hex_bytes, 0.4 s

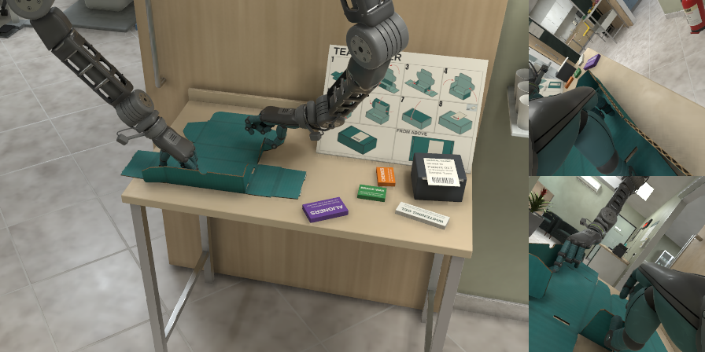R -25 946 1462, -50 85 15, -82 -52 22, 18, tips 16 27 104, 16 75 107, 6 43 74, -10 40 66. L -226 993 1373, 9 98 19, -91 0 42, 69, tips 18 12 122, 15 -102 125, 6 -44 74, -10 -40 66. Base. Camera 1807, -1 59 81, 100 1 0

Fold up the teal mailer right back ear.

7E49148C079172C95DB3D8027C08138008008008008008008008008008008008008008008006E28008007F48008008008008008008008008007FF804801
